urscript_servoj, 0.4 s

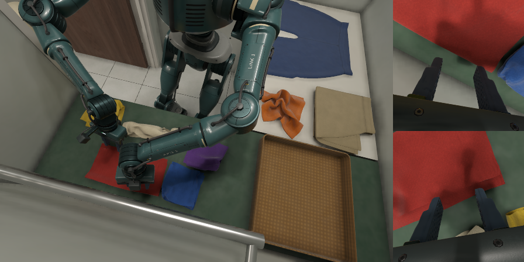R joints 81 19 -105 84 63 -65 71, 541 -55 852, 33 0 -94, 7 -100 2, 45. L joints 81 18 -102 65 72 -63 -94, 617 116 854, 30 4 -95, -51 85 -13, 44. Torso joints 420. Base. Camera 575 290 1530, -33 -13 -93, -48 88 5
servoj([1.4212, 0.3282, -1.8329, 1.4720, 1.1068, -1.1377, 1.2404]) # right
rq_move(150) # right
servoj([1.4119, 0.3137, -1.7881, 1.1267, 1.2601, -1.1008, -1.6422]) # left
rq_move(153) # left
set_torso([0.420])
set_base([0.000, 0.000, 0.0000])

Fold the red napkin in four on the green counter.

servoj([1.4060, 0.2434, -1.8455, 1.4184, 1.1163, -1.0668, 1.1198]) # right
servoj([1.3711, 0.0599, -1.7900, 0.7890, 1.2859, -1.1096, -1.9287]) # left
rq_move(143) # left
set_base([0.000, 0.000, 0.0001])
